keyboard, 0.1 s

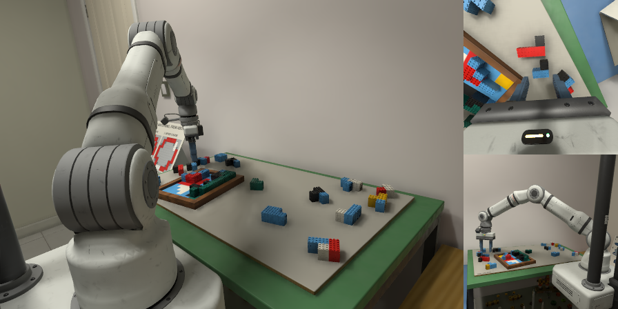R -168 299 1064, 0 100 0, -21 0 98, 50. Base. Camera 363, -2 27 96, 100 8 0

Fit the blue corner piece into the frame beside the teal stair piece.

> d1 f7 w1
